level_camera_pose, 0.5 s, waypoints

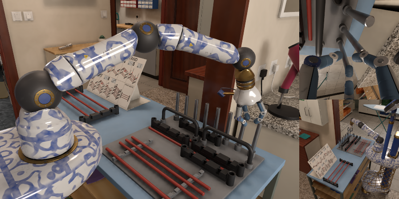R 383 405 762, 31 94 11, 83 -33 45, 25, tips 0 -23 146, 14 7 143, -19 11 146. Base. Camera 1366, 1 40 92, 100 -2 0
R596601441531594511583467545025t500500500i500500500m500500500 B500500500

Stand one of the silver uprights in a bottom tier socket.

R592596446526596513585471544030i507505504
